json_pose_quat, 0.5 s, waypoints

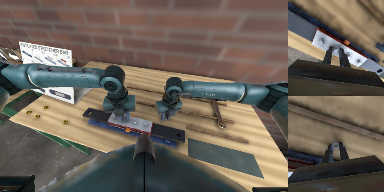R 383 -111 12, 0 0 -100, 26 -97 0, 21. L 339 88 80, 0 0 -100, 5 -100 0, 22. Base. Head 0 46. Camera 110 0 454, 70 0 -72, 0 -100 0
{"right": {"position": [0.383, -0.111, 0.012], "rotation": [0.000, 0.991, 0.130, 0.001], "gripper": 0.021}, "left": {"position": [0.339, 0.088, 0.080], "rotation": [0.002, 1.000, 0.027, 0.002], "gripper": 0.022}, "base": [0.000, 0.000, 0.000], "head": [0.002, 0.801]}

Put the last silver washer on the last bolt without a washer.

{"right": {"position": [0.383, -0.112, 0.010], "rotation": [0.002, 0.992, 0.130, 0.001], "gripper": 0.002}, "left": {"position": [0.339, 0.089, 0.072], "gripper": 0.000}}
